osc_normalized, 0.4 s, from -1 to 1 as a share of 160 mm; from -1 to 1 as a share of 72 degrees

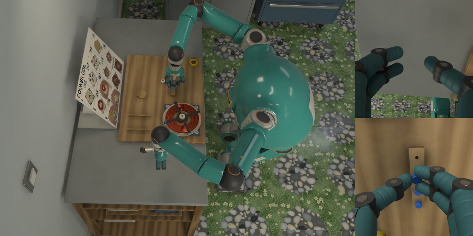R 450 -88 79, -1 1 -100, 100 8 -1, 1, tips 0 -10 145, 12 8 146, -12 9 147. L 471 368 145, -1 0 -100, 12 -99 0, 26, tips 0 22 145, 12 -21 146, -12 -21 146. Base. Camera 410 985 1552, 0 -51 -86, -100 -8 4

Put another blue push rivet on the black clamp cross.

[-0.099, 0.443, 0.034, 0.000, 0.000, 0.000, 0.99, 0.000, 0.000, 0.000, 0.000, 0.000, 0.000, 0.000, 0.000, 0.000, 0.000, 0.000, 0.000, 0.000, 0.000, 0.000, 0.60, 0.000, 0.000, 0.000, 0.000, 0.000, 0.000, 0.000, 0.000, 0.000, 0.000, 0.000, 0.000]
